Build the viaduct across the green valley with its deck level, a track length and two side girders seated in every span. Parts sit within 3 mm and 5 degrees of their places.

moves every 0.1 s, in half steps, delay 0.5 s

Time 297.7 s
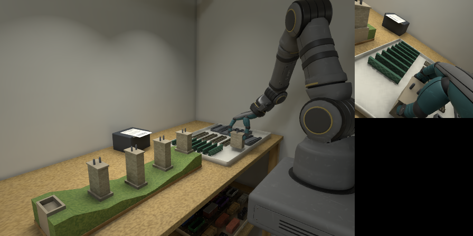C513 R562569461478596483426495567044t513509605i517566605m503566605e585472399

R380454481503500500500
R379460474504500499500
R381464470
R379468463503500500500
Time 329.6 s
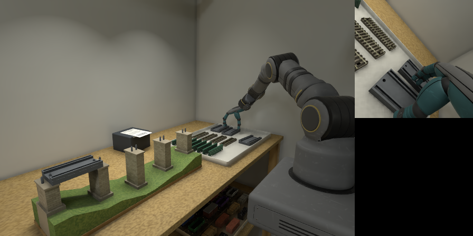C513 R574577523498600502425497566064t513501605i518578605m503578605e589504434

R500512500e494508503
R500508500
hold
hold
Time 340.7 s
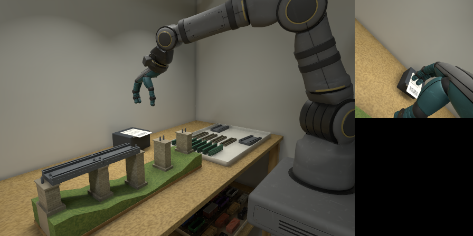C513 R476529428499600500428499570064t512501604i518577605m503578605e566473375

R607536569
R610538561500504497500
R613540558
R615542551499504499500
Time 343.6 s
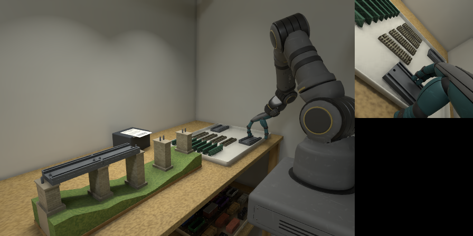C513 R592577481502600497434503575064t512501604i518577605m503578605e580480412

hold
R497506500
R497514500
R497520500
R499518501
R500514500
R500508500
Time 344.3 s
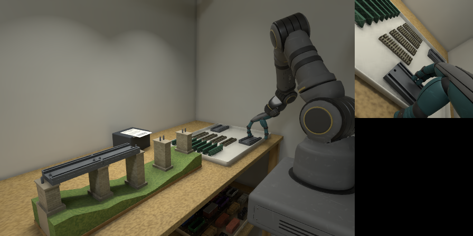C513 R591577481502600497434503575064t512501604i518577605m503578605e581480412

R497504503
R494502506
R494500508
R493500510
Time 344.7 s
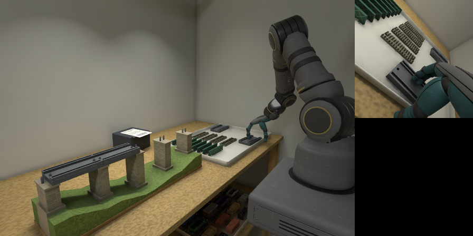C513 R591580481502600497434503575064t512501604i518577605m503578605e580481414

R493500510
R491500508
R494494506m501501500
R497486503
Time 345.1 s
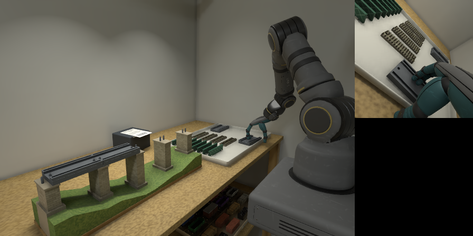C513 R591581481502600498434503575064t512501604i518577605m503577605e580481415

R501478501
R500476503
R494480508501500501500m499500500
R485486517503500503500
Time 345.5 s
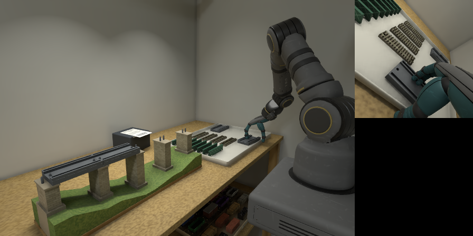C513 R589581483502600497434503575064t512501604i518577605m503577605e580482415

R481494524507500504500
R478500526507500504500
R481504524507500504500
R487506518504500504500
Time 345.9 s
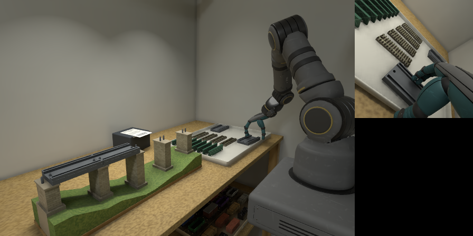C513 R589577483502600498434503575064t512501604i518577605m504578605e580481413

hold
hold
hold
R500508500
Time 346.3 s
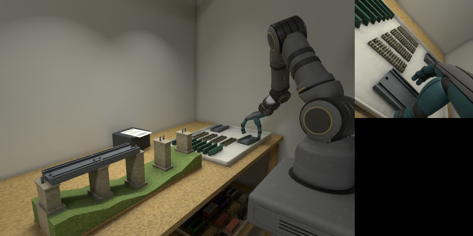C513 R586576488499600501434499575064t512501604i518577605m503578605e579481414

R501514499500498500500
R501520499
R501520499
R500518500
R500516500
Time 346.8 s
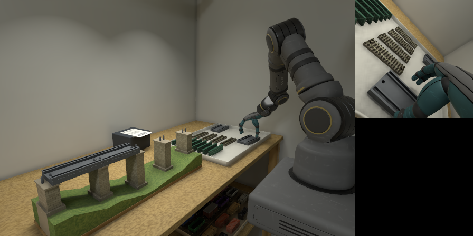C513 R585577489498600502434497575064t512501604i518577605m503578605e579482415

R499512501
R500508500
R500504500
hold
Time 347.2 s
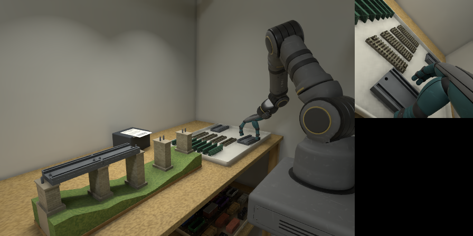C513 R585580489498600502434497575064t512501604i518577605m503578605e579483417

hold
hold
Rt500505500i500495500m500495500
hold
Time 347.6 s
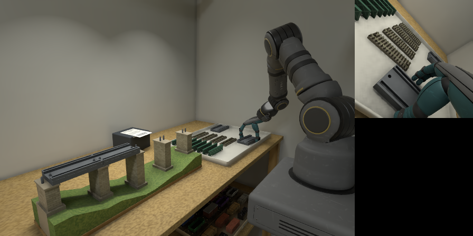C513 R585583489498600502434497575064t512501604i518577605m503578605e579485418

Rt500505500i500495500m500495500
Rt500505500i500495500m500495500
Rt500505500i500495500m500495500
Rt500501500i500499500m501500500
Rt501511500i500494500m500498500
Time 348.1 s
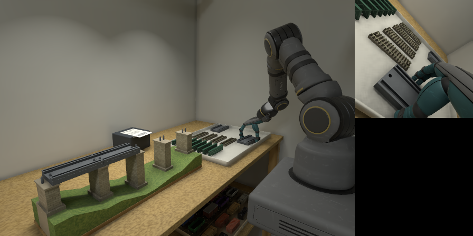C513 R585583489498600502434497575059t512503604i518575605m503575605e579485419

Rt501522498i500487499m500494499
Rt502529495i499482498m500491498
Rm500490498
R499490501t502528494i499480497m500489498
R499474501
R486460494
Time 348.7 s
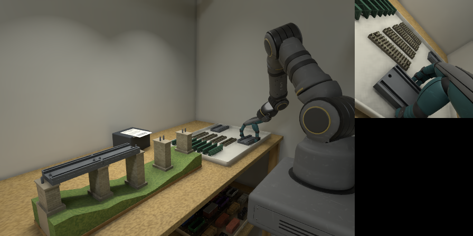C513 R585583489498600502434497575053t512506604i518571605m504572605e579485419

R464454479e490468454
R436452464500498500500e486460439
R412450457
R397448455500496500500
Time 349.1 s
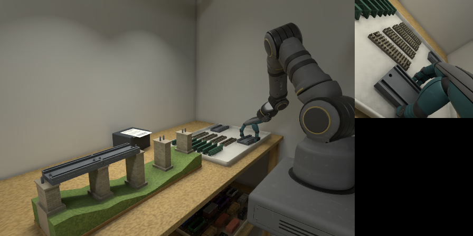C513 R585583489498600502434497575050t513508605i517571605m503571605e579485418

R391448455
R389448453500496500500
R389450453
R391450449500496500500
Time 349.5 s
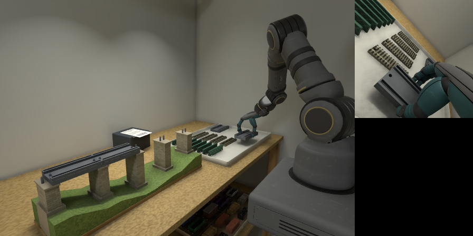C513 R579575486498600503434496575050t513508604i517571605m503571605e578479411

R392452448500496500500
R395454442499494501500
R397456438
R400456432499496501500
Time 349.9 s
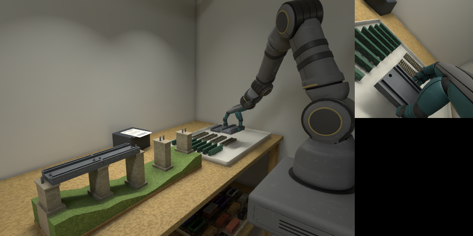C513 R560566477498600503432496573050t513508604i517571605m503571605e579472397

R401458428500496500500
R404460422500496500500
R406464418500496500500
R410468414
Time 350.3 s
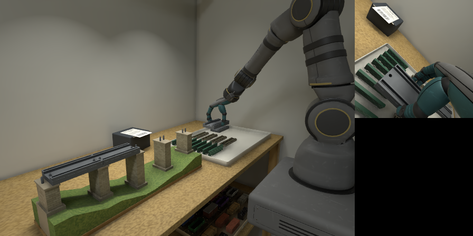C513 R540557468498600503430497571050t513508604i517571605m503571605e583469387

R415472410499498501500
R419476406499498501500
R422480400499496501500
R425488398
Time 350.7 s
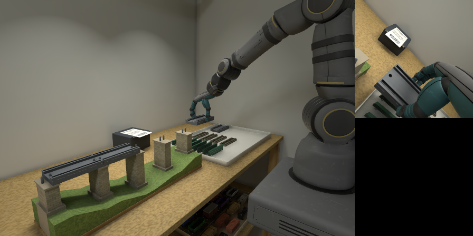C513 R521549454498600503428497569050t513508604i517571605m503571605e586468383

R426494396t501528495
R429502399500498500500
R433510406
R441518421
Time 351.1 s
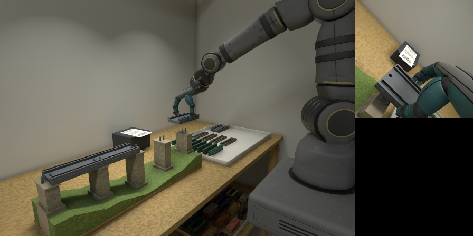C513 R505544438498600502427497568050t513508604i517571605m503571605e587467380

R451522436
R462522454
R471520470
R482514484
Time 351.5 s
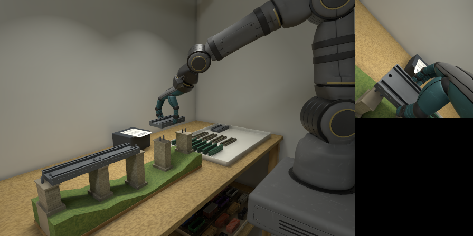C513 R491542419498600503426496567050t512508604i517570605m503571605e583468379

hold
hold
R501498501
hold
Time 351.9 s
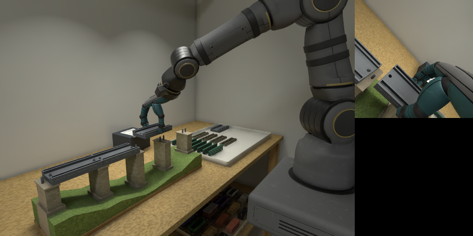C513 R481546406498600503425497566050t512508604i517570605m503571605e575469377

hold
hold
hold
R501498504
hold
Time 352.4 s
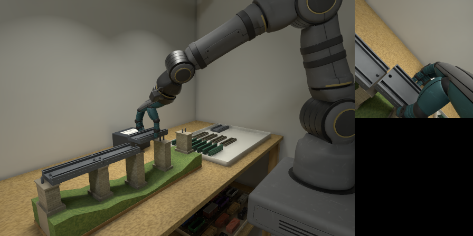C513 R479548403498600502425497566050t512508604i517570605m503571605e573470377

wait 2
R501504501499500501500
R500508500497500503500
R500510500
R500508500
R501506501
R501506501
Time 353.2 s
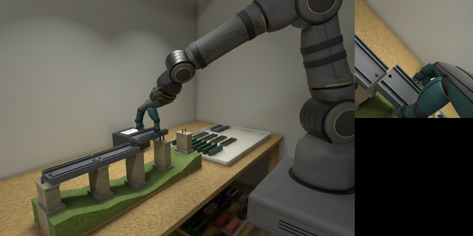C513 R479548403497600502425497566050t512508604i517570605m503571605e573470377

R501508501
R500508500
R499510501
R500512503
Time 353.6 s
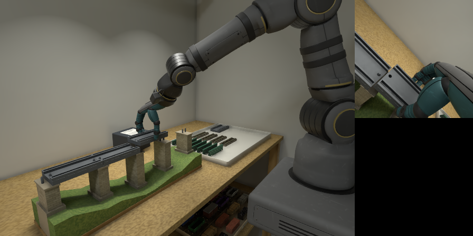C513 R479550403496600501425496566050t512508604i517570605m503571605e572470377

R500514503
R501514501
hold
hold
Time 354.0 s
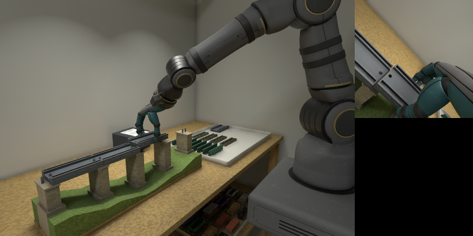C513 R479551403496600501425496566050t512507604i517570605m503571605e572470377

hold
R500500503t501522497i500486498m500493499
Rt500508500i500495500m500497500
Rt500499500i500501500m500501500
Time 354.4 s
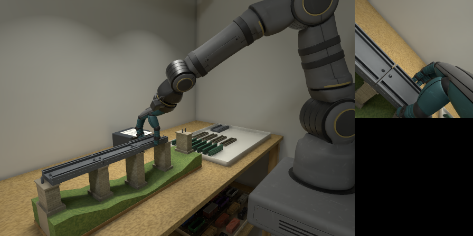C513 R479554403496600501425496566050t512507604i517570605m503570605e571471376

Rt500499500
Rt500499500i500502500m500502500
Rt500499500i500502500m500503500
Rt500494500i500506500m500506500
Rt501494500
Rt501497500
Rt501500500
R501496501t500501500
R501482501t500501500m501500500
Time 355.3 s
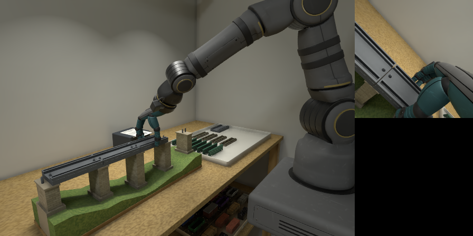C513 R479554403496600501425496566056t512504604i517572605m503573605e570471376

R501464501
R504442510t500501500
R511428520
R524430543
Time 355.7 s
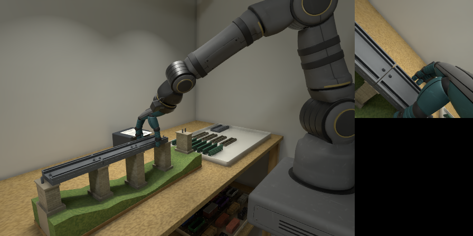C513 R479554403496600501425496566065t513500604i517578605m503578605e570471376

R538442563501500499500
R551462586503500497500
R560478601
R565494612503500497500
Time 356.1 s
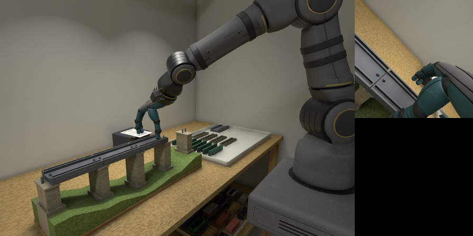C513 R479547404496600501425496566064t513501604i517578605m504578605e573470377

R566506614504500496500
R566516614506500497500
R566520611506502497500
R565524612506502497500
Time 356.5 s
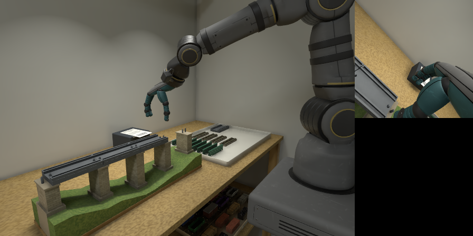C513 R487537416497600502425496566064t513501604i517578605m504578605e581468378

R565528612504500496500
R565532612504500496500
R565534609506500497500
R565536609507500496500
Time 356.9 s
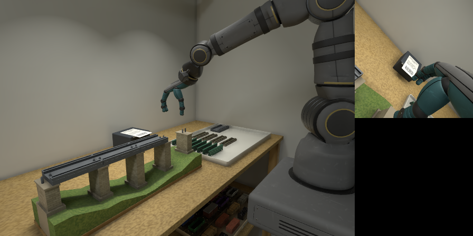C513 R499539436499600505425496566064t513501604i517578605m504578605e584468380

R564538608507500496500
R564540608506500497500e469520554
R564542608506498497500
R564542608506498497500
